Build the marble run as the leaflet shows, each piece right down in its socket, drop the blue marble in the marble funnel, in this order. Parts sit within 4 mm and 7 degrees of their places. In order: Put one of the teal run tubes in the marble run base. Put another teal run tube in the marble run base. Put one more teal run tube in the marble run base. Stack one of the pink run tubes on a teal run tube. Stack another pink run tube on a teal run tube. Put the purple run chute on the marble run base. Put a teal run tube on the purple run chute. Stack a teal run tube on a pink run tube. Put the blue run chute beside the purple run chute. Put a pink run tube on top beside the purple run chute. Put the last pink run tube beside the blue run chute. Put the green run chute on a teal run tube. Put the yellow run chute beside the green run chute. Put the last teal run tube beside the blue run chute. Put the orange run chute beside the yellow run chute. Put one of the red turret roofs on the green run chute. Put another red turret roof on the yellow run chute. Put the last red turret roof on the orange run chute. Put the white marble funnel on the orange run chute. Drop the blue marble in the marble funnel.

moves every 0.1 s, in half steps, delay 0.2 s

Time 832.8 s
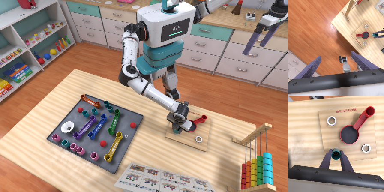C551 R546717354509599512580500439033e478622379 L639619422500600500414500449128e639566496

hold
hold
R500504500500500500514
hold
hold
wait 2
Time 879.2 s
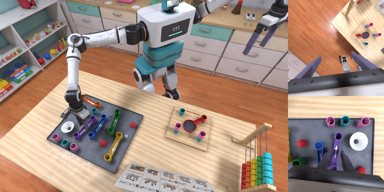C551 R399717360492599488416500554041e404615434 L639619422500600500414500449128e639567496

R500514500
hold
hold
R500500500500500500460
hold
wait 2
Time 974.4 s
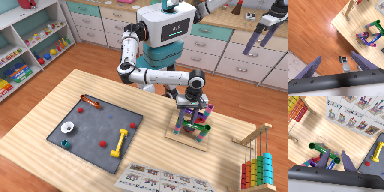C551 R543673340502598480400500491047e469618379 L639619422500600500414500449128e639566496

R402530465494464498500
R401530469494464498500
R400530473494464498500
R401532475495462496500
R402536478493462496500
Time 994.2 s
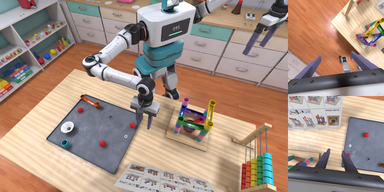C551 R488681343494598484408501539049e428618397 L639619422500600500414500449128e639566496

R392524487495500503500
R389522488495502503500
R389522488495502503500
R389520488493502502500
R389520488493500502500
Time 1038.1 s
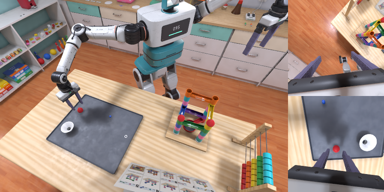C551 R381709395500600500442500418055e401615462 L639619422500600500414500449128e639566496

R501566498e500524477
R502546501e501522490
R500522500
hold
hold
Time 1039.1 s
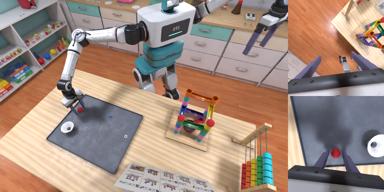C551 R380723395499600500442499418039e401619458 L639619422500600500414500449128e639566496

R502500501500500500490
R500496500500500500490
R498472499
R502442501
R515418498499500496500e500472529
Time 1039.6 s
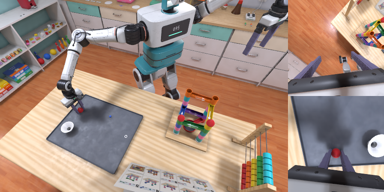C551 R381723395500600500442500418037e401619458 L639619422500600500414500449128e639566496

R531406492496498493500e501478534
R548408482492498490500e502480530 Le500496500
R565414476493500488500e503482519
R576422471494500486500e503488513
R584430467493498488500e501492504
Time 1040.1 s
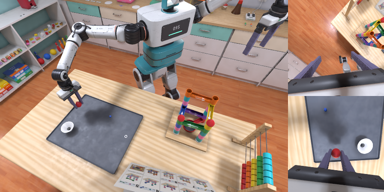C551 R388699392505600495443499418037e401612466 L639619422500600500414500449128e639566496

R589438464493498488500e499500496
R592442461493500488500
R594448459493500488500
R594452461493498488500
R596456460492498490500
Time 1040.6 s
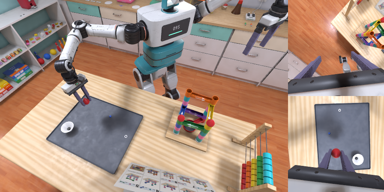C551 R409683384514598489443500418037e401611466 L639618422500600500414500449128e639565496

R596460460494500490500e497506464
R598462460494500490500e499512452
R598464458494498492500
R600468461496498493500
R601472463498500493500
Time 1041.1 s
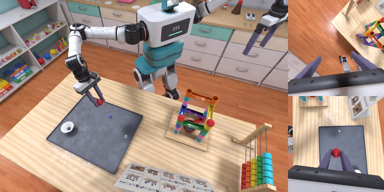C551 R436671373523596484444500417037e401611456 L639619422500600500414500449128e639565496

R601474463497500495500
R603478466497498497500e518506420
R604480470e523510415
R605482473499500498500
R606482477
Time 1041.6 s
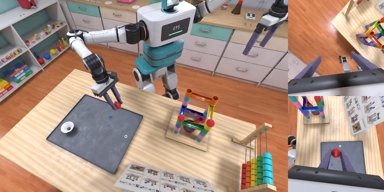C551 R463663363528594482445500417037e403611437 L639619422500600500414500449128e639565496

R605484481500498500500
R606484485
R606484492501498502500
R606484500
R607482504501500504500
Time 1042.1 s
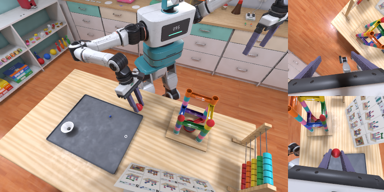C551 R495658357528594482446500416037e418613407 L639619422500600500414500449128e639566496

R606482508503500505500e589492425 Le500500500
R606482514505498505500e595486433
R605482518504498507500e601482441
R604484520504498507500
R604486522506498508500
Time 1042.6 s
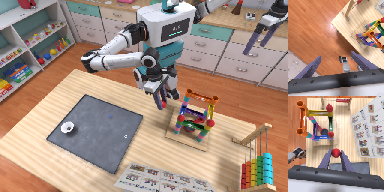C551 R522653358523596485446500416037e438612390 L639619422500600500414500449128e639566496

R603486524506500508500
R603488526506500510500
R602490528506498510500
R604494528506498510500
R605498527506498510500
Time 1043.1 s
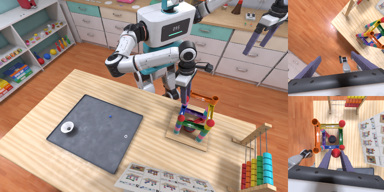C551 R550650365515599491447500415037e470607380 L639619422500600500414500449128e639566496

R605500525505498512500
R601504524505500512500
R588508518506500510500
R570510511505498505500
R538508504
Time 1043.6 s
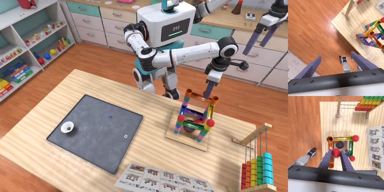C551 R578649372503600498448500415037e505602385 L639619422500600500414500449128e639566496

R513504499
hold
R500500500500500500500
hold
R500500500
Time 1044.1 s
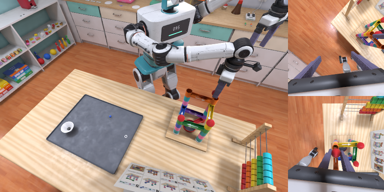C551 R588651373500600500448500414037e517601390 L639618422500600500414500449128e639566496

hold
R507504498
R513510497
R515516498
R511516499
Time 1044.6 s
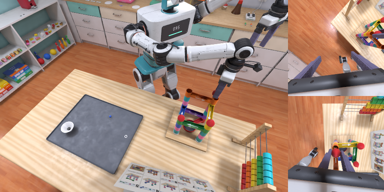C551 R589652373500600500448500414037e519602391 L639619422500600500414500449128e639566496

R506516500
R502518499
R500518500
R498516499
R500512500
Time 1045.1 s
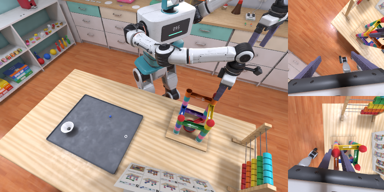C551 R591656373500600500448500414037e520604392 L639619422500600500414500449128e639566496

R500510500
R500506500
hold
hold
R500502500500500500516
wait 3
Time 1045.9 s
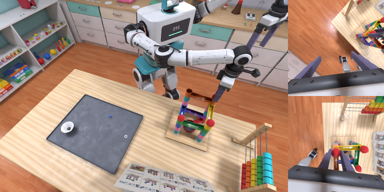C551 R591658373500600500448500414037e519605391 L639619422500600500414500449128e639566496

hold
hold
R500486500
R500462500
R488442499500504500500
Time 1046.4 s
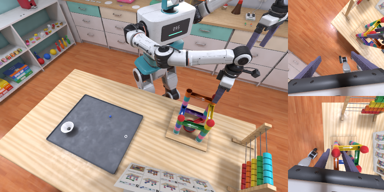C551 R591658373500600500448500414053e519605391 L639619422500600500414500449128e639566496

R462430496499508498500
R435438488495512495500e418466465
R409462485496514493500e390474455
R396488486497514495540e381494459
R392506485497514495500
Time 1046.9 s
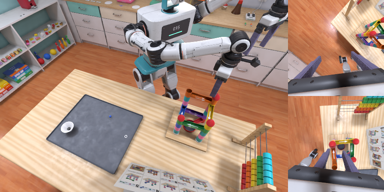C551 R578643371504600497442500419053e504596385 L639618422500600500414500449128e639566496

R395516484497516495500
R395522484497516495500
R396526486497514495500
R396530486497514497500
R396532486497516497500
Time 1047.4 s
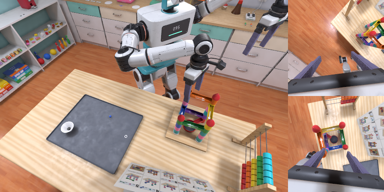C551 R549646367509599492431500428093e471601380 L639619422500600500414500449128e639566496

R397532484497516497500
R398534487497514497500
R397534489496514499500
R398536487496516499500
R400536487499516498500
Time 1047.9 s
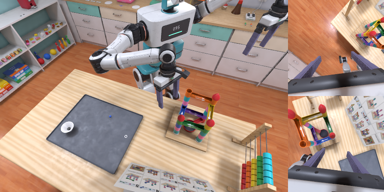C551 R521656363511598486421500438093e442609388 L639619422500600500414500449128e639566496

R399536489499514498500
R397536490496514499500
R396536492496514499500
R398536493498516499500
R398536493499516502500
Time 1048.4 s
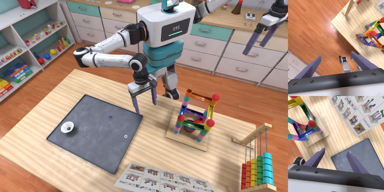C551 R492666360511598481413500450093e419613406 L639619422500600500414500449128e639566496

R398538493499514502500
R398538495498514499500e457502575
R396538494498516499500e463502573
R398536495500516500500e472500565
R397536497502516501500e478498558
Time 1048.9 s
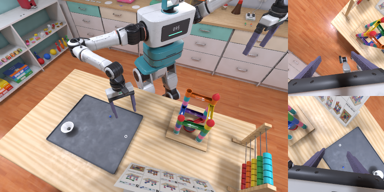C551 R464676358509597479407500463093e406613427 L639619422500600500414500449128e639566496

R397536499499516502500e483500553
R397536499499514502500
R397536499502514501500
R397536499502516501500
R397534499501516502500e494504523
